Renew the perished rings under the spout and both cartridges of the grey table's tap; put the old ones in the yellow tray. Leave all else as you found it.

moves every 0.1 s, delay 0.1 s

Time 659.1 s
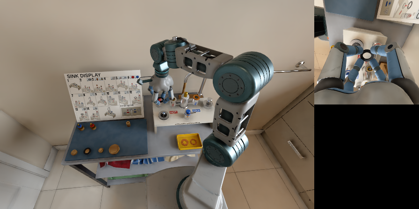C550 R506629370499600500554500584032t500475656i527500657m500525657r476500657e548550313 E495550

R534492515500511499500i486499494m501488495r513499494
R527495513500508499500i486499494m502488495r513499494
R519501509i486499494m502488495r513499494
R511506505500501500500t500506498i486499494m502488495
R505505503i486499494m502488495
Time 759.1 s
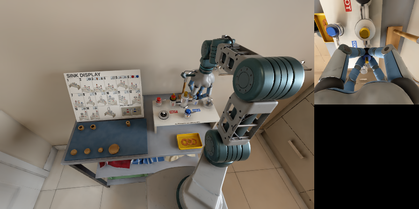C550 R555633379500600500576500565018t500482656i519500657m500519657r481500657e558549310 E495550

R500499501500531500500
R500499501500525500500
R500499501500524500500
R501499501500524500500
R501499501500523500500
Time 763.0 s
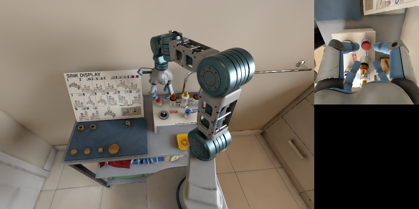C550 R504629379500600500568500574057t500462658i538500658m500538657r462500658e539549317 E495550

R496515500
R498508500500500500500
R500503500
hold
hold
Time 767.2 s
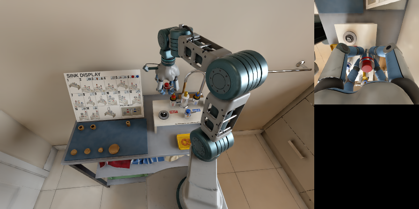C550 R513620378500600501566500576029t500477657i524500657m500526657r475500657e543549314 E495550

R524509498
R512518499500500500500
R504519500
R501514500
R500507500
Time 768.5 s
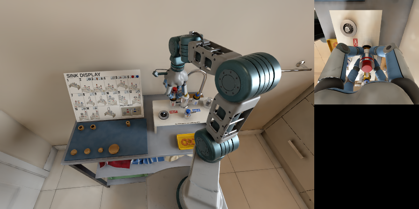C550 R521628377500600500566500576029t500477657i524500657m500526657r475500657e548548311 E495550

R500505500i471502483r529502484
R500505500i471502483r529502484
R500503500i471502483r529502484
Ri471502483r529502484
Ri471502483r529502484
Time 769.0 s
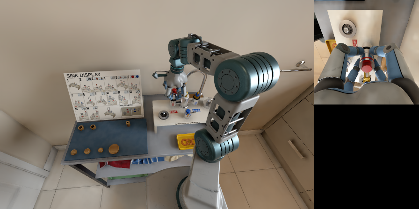C550 R521630377500600500565500576029t500477657i524500657m500526657r475500657e548549312 E495550

Ri471502483r529502484
R500500500i471502483r529502484
R500503500i471502483r529502484
R500505500i471502483r529502484
R500505500i471502483r529502484
R500504500i471502483r529502484
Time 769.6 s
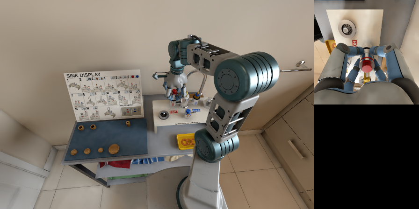C550 R521631377500600500565500576029t500477657i524500657m500526657r475500657e548549312 E495550

R500503499i471502483r529502483
Ri471502483r529502484
Ri471502483r529502484
Ri471503483r529503484
Rt500514493i477502488m500478489r523502488
Rt500505498i492501497m500492497r508501497
Rt500499500i501500500m500501500r499500500
Rt500497500i503500500m500503500r497500500
Rt500496500i504500500m500504500r496500500
hold
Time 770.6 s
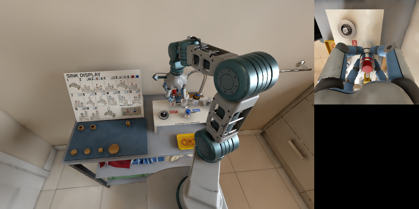C550 R521633377500600500565500576035t500475657i526500658m500528657r473500657e548549312 E495550

Rt500497500i503500500
Rt500497500m500499500
R500499500i502500500m500499500
R501495500m500500501r499500500
R501489500m500501500
R501486500
R500487501
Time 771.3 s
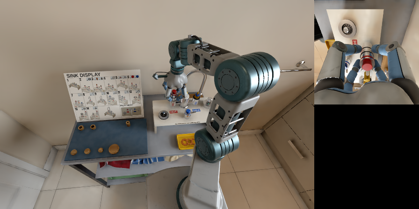C550 R522630377500600500565500576041t500470657i530500658m500530658r470500657e548549312 E495550

R500493501
hold
R500500500
Rt500504500i494500500m500496500r505500500
hold
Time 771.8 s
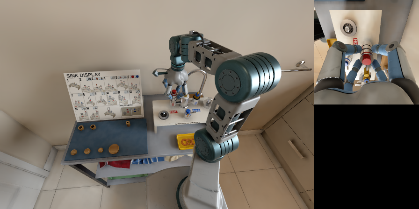C550 R522627377500600500565500576042t500470657i530500658m500531657r470500657e548548311 E495550

Rt500504500
Rt500504500i494500499m500496500r505500500
Rt500504500i497500499m500496500r505500500
Rt500504500i499500499m500496500r499500500
Rt500505498i490500496m500492497r509500496
R500500500t500515492i474500486m500476487r525500486
Rt500525485i461500475m500463476r539500475
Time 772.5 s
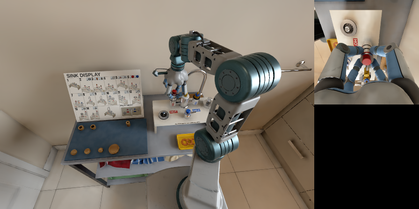C550 R522627377500600500565500576030t500476657i524500657m500525657r475500657e548548311 E495550

Rt500526484i459500471m500460472r541500472
hold
R500502500
R500504500i460500472
R500505500
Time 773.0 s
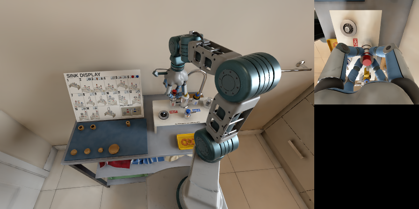C550 R522627377500600500566500576027t500478656i522500657m500524657r477500657e548548311 E495550

R500507500
R500509500
R500511500
hold
hold
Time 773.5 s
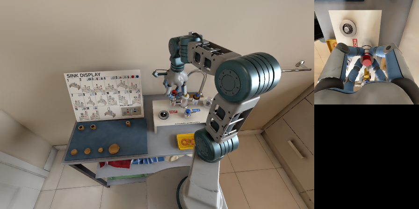C550 R521628378500600501566499575026t500479656i522500657m500524656r477500656e548548312 E495550

R501506500
R501502500
R501500500
R501498500
R501497500
hold
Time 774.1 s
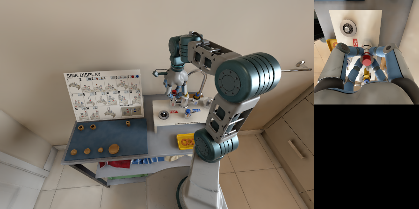C550 R522627377500600500566499576027t500478656i522500657m500524656r477500656e548548311 E495550

hold
Rt500513494i478500489m500478489r522500489
Rt500499500i499500500m500499500r499500500
Rt500498500i502500500m500502500r498500500
R500498500t500496500i504500500m500504500r496500500
Rt500490500i511500499m500510499r490500499
Rt500486501i514500500m500512500r488500500
Rt500490501i510500500m500509500r491500500
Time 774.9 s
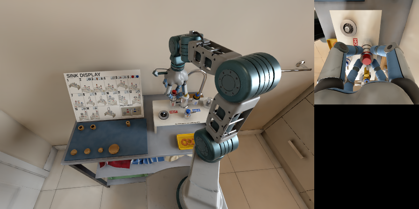C550 R522627377500600500566500576037t500473656i528500657m500529657r472500657e548548311 E495550

hold
hold
hold
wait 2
R500491500
R501481500t500499500r499500500
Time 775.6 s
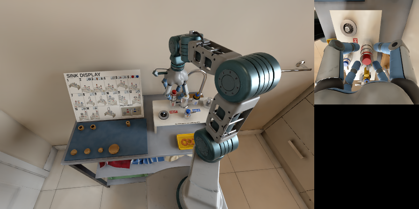C550 R522627377500600500565500576056t500463657i537500657m500538657r463500657e548548311 E495550

R502474498
R505472494
R515480484
R526492474
R530507470
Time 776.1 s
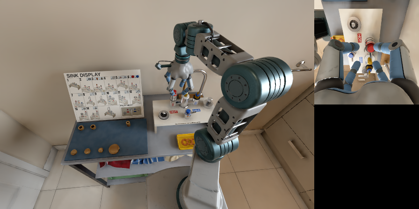C550 R525615374500600501565500576057t500462657i537500657m500538657r462500657e550548306 E495550

R528519472
R521527478
R516530483e513501487
R513528487
R511524490
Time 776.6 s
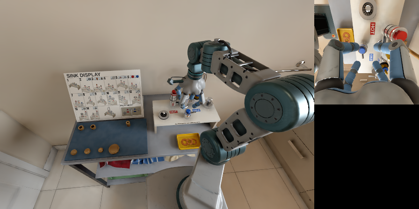C550 R538627360500600500565500576057t500462657i537500657m500538657r462500657e559549293 E495550

R506519494
R502514497
R501508498
hold
hold
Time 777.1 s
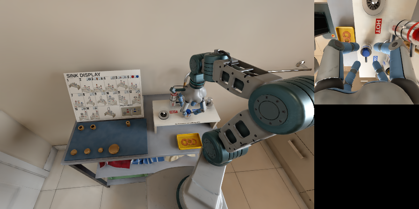C550 R540635358500600500565500576057t500462657i537500657m500538657r462500657e560549291 E495550

hold
R500509500
R500519500
R500525500
R500525500
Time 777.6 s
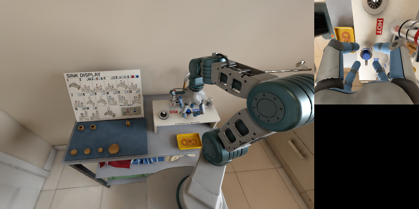C550 R540640358500600500565500576057t500462657i537500657m500538657r462500657e560549293 E495550

R500522499
R500516500
R500508500
R500503500
hold
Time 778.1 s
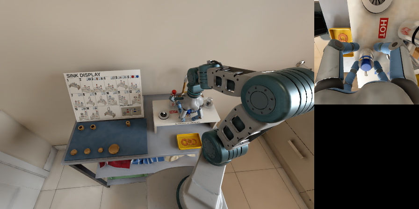C550 R540648357500600500566500576057t500462657i537500657m500538657r462500657e558548297 E495550

Rt500504500i496500500m500496500r504500500
hold
Rt500504500i496500500
Rt500504500i496500500m500496500r504500500
Rt500504500i496500500r504500500
Rt500504500i496500500m500496500
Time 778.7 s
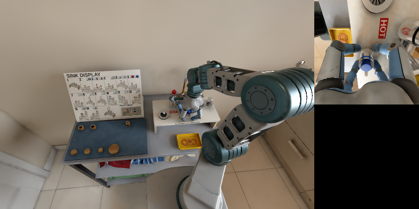C550 R540648357500600500565500576048t500467657i533500657m500533657r466500657e558548297 E495550

Rt500504500i496500500m500496500r504500500
Rt500504500i496500500r504500500
Rt500504500i496500500m500496500
Rt500504500i496500500m500496500r504500500
Rt500504500i496500500r504500500
Rt500499500i496500500m500496500
Rt500503498i495500498m500496498r504500498
Rt500511495i484500492m500484493r515500493
Rt500518492i474500486m500475487r525500487
Rt500519491i472500484m500472485r528500485
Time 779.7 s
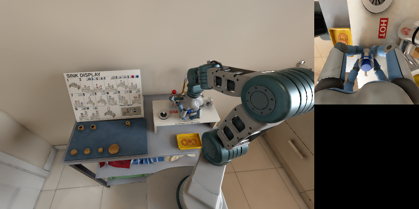C550 R540649357500600500565500576031t500475657i524500657m500525657r474500657e558548297 E495550

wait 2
R500489500m500473485
R500478500
R501469501
R502463503
R506458511
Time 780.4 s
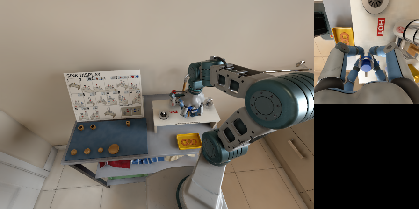C550 R540642357500600501565500576030t500476656i524500657m500525657r475500656e559548293 E495550

R512456519
R517459528
R521466533
R523481536
R522498536
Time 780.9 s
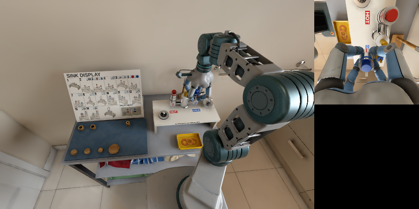C550 R547619368500600500565500576030t500476656i524500657m500525657r475500656e558548297 E495550

R516513527
R509521515
R504521506
R502516502
R501508501
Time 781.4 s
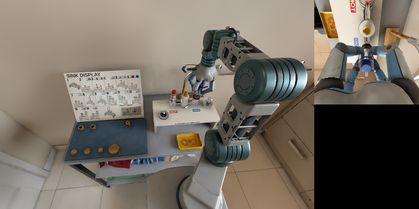C550 R554625380500600500565500576030t500476656i524500657m500525657r475500656e558549309 E495550

hold
R500500500
hold
hold
R500501500
R500502500
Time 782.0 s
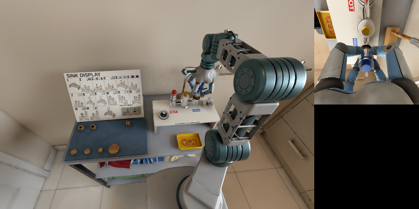C550 R555627380500600500565500576030t500476656i524500657m500525657r475500656e558549309 E495550

R500503500
R500503500
R500503500
R500503500
hold
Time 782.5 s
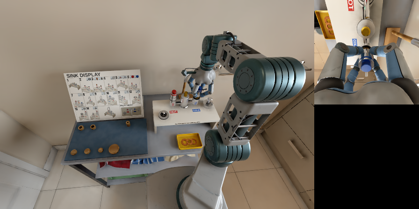C550 R555629380500600500565500576030t500476656i524500657m500525657r475500656e558549309 E495550

R500501499
R500502499
R500503499
hold
hold
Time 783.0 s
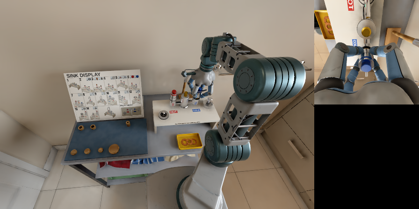C550 R555630380500600500565500576030t500476656i524500657m500525657r475500656e558549309 E495550

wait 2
R499502500
R499505500
R500506500
R500505500
hold
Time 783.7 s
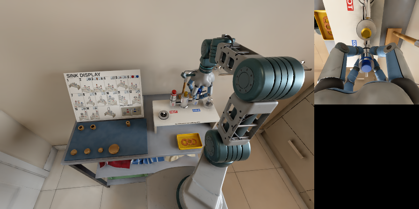C550 R555632380500600500565500576030t500476656i524500657m500525657r475500656e558549310 E495550

R500501500
Rt500517492m500472484r527500485
hold
Rt500513494i479500489m500479489r521500489
Rt500504498i493500497m500493497r507500497
Rt500499500i501500500m500501500r499500500
Rt500497500i503500500m500503500r497500500
Rt500497500i503500500m500503500r497500500
hold
R500499500r499500500
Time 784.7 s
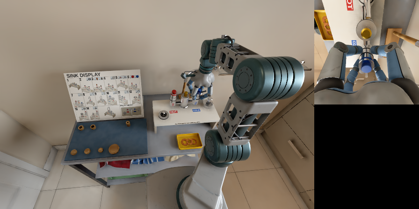C550 R554633380500600500565500576035t500473657i526500657m500527657r473500657e558549310 E495550

R500494500t500499500i502500500m500501500r499500500
R500489500t500498500i502500500m500502500e504501498
R500487500t500498501m500502501r499500501
R501488500i502500501r499500501
R500492500
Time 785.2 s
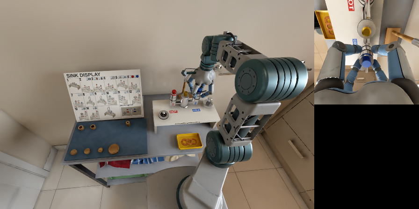C550 R555628380500600500566500576041t500470657i529500657m500530657r471500657e559549309 E495550

R500497500r499500500
hold
Rt500505500i494500500m500494500r505500500
hold
Rt500505500i494500500m500494500r505500500
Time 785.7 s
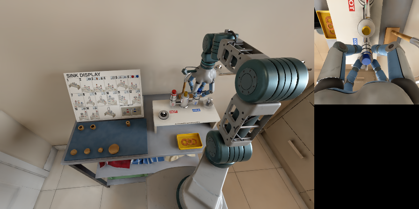C550 R555627380500600500565500576037t500472658i528500658m500528658r472500658e559549309 E495550

Rt500505500i494500500m500494500r505500500
Rt500501500i497500500m500497500r503500500
Rt500511495i483500492m500483492r516500492
Rt500521488i468500480m500468480r532500481
Rt500529482i458500469m500458469r542500470
Ri459500471m500459471r540500472
R500502500t500527484m500460471
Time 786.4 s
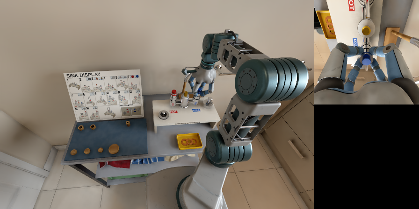C550 R555627380500600500565500576028t500477657i523500657m500523657r476500657e559549309 E495550

R500504500i461500472
R500505500
R500507500
R500509500
R500511500
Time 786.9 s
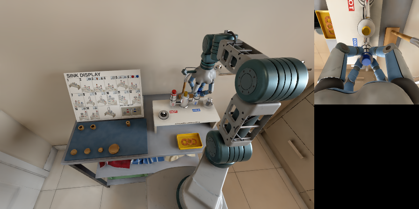C550 R555627380500600501566499576027t500477656i522500657m500523657r476500657e559549309 E495550

R500511500
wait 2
R500506500
R500502500
R500500500
R500498500
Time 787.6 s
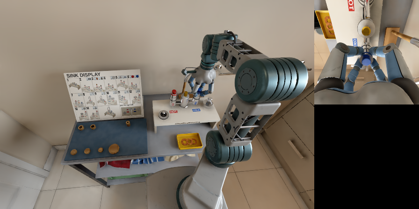C550 R555627380500600501566499576027t500477656i522500657m500523657r476500657e559549309 E495550

R500497500
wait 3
Rt500521489i469500481m500469481r532500481
Rt500507497i489500495m500489495r512500495
Rt500499500i501500500m500501500r499500500
Rt500497500i503500500m500503500r497500500
Rt500495500i505500500m500505500r495500500
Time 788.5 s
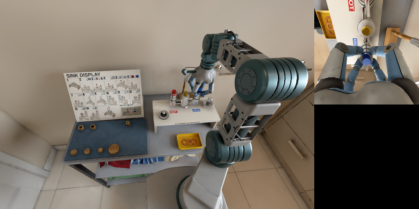C550 R555627380500600500565500576031t500475657i524500658m500525657r474500658e559549309 E495550

Rt500487500i514500499m500514499r488500499
Ri512500500m500512500
Rt500493500r492500500
Rm500503500
hold
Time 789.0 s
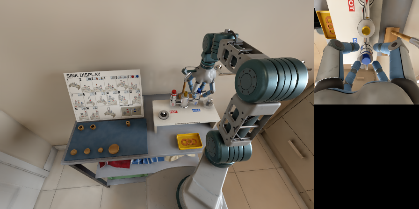C550 R555627380500600500565500576056t500462657i537500657m500537657r462500657e559549309 E495550

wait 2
R500494500
R500487500
R500484500
R500485500500496500500
R500490500499478500500
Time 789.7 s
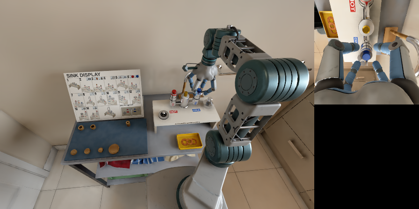C550 R555622380500600500565500576056t500462657i537500657m500537657r462500657e559549308 E495550

R500496500500459500500
R500500500500449500500
R500500500500446500500
R500500500500446500500
R500500500500447500500
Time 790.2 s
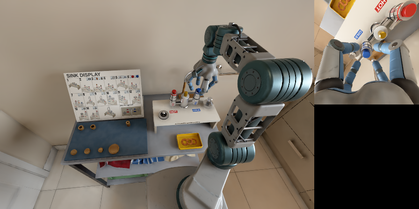C550 R555620380500600500491500600056t500462657i537500657m500537657r462500657e561549308 E495550

R500500500500447500500
R500499500500450500500t500499500i501500500m500501500r499500500
R501492501500468500500
R503485503
R511486509
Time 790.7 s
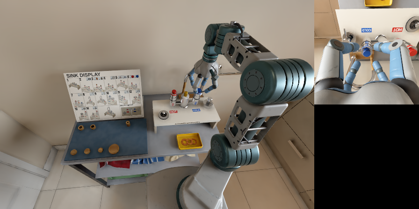C550 R555617380500600500424500565057t500462657i538500657m500538657r462500657e562549308 E495550

R520491516
R528496523
R532498527
R532499526
R529499524
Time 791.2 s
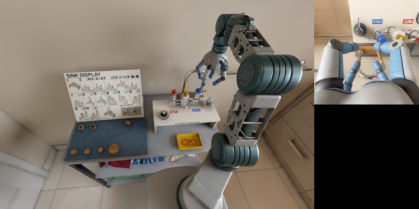C550 R566614389500600500425500566058t500462657i538500657m500538657r462500657e565551317 E495550

R525499521
R520499518
R515499514
R511499510
R507499505
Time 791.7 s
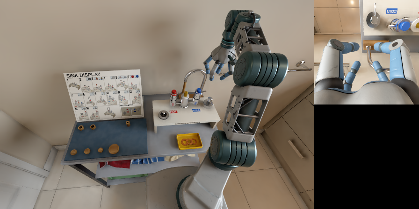C550 R579614399500600500425500566058t500462657i538500657m500538657r461500657e568556328 E495550

hold
hold
hold
hold
R499500509
R498501518e490506520
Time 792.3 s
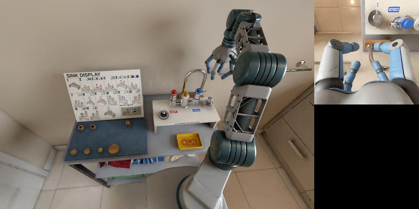C550 R580613400500600500425500566058t500462657i538500657m500538657r461500657e569557330 E495550

R497501526e488510527
R496501527e491515530
R497506526e495518528
R497512523e496517523
R494519516
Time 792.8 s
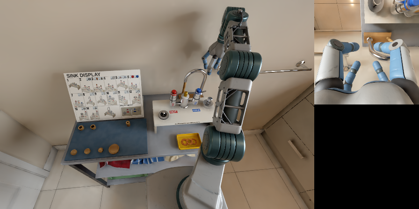C550 R579615413499600500425500566058t500462657i538500657m500538657r461500657e564564343 E495550

R493524507
R494527502
R494527500
R495526500
R495523499
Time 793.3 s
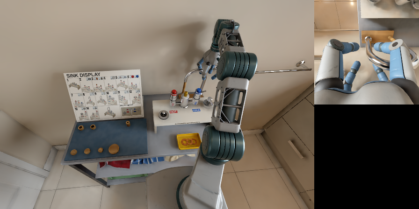C550 R576627417500600500425500566058t500462657i538500657m500538657r461500657e564566346 E495550

R495519499
R496515499
hold
R500502500
hold
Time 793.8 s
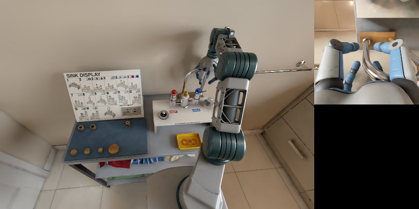C550 R574636416500600500425500566058t500462657i538500657m500538657r461500657e563565345 E495550

Rt500504500i495500500m500496500r505500500
hold
Rm500496500
Rt500504500i495500500m500496500r505500500
Ri495500500m500496500r505500500
Rt500504500i495500500m500496500
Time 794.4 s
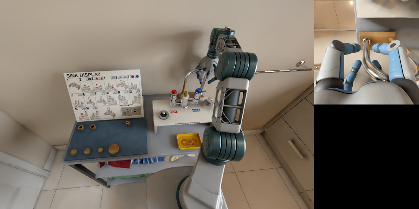C550 R574636416500600500425500566049t500466657i533500657m500534657r467500657e563565345 E495550

Rt500504500i495500500m500496500r505500500
Ri495500500m500496500r505500500
Rt500504500i495500500m500496500
Rt500504500i495500500m500496500r505500500
Ri495500500m500496500r505500500
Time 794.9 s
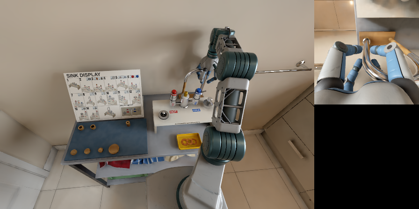C550 R574636416500600500425500566036t500472657i525500657m500528657r474500657e563565345 E495550

Rt500504500i495500500m500496500
Rt500504500i495500500m500496500r505500500
Ri495500500m500496500r505500500
Rt500504500i495500500m500496500r505500500
Rt500504500i499500500m500496500r505500500
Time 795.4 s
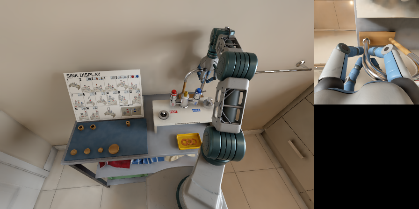C550 R574636416500600500425500566024t500478657i519500658m500522657r481500658e563565345 E495550

Rm500501501r500500499
Rt500499500i498500499m500501500r502500499
Rt500509495i481500490m500485492r517500491
Rt500519489i467500479m500469481r533500480
Rt500527483i458500468m500461471r542500468
Rt500525484m500465474
hold
Rr540500469
